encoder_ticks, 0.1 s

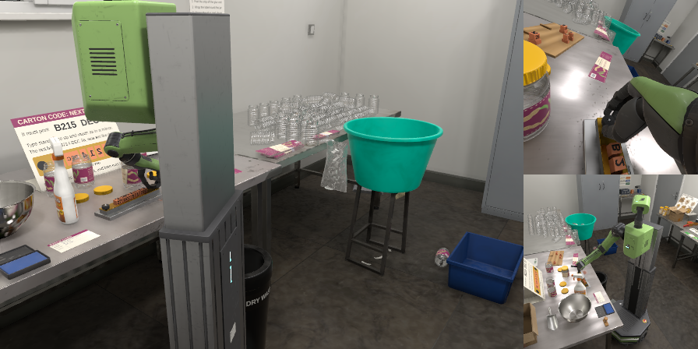R joints -8 35 89 -106 139, 281 -502 46, 6 -19 -98, -75 -66 8, 17, tips 15 31 124, 24 62 126, 6 62 125, -10 42 57. Torso joints 790. Base. Camera -456 881 614, 22 -92 -33, -97 -23 -1
1956,2448,3063,841,3629,17,15,31,124,24,62,126,6,62,125,-10,42,57,790,0,0,2048

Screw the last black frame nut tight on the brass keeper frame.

1971,2442,3048,818,3688,2,17,47,118,22,53,122,6,56,123,-11,43,56,790,0,0,2048
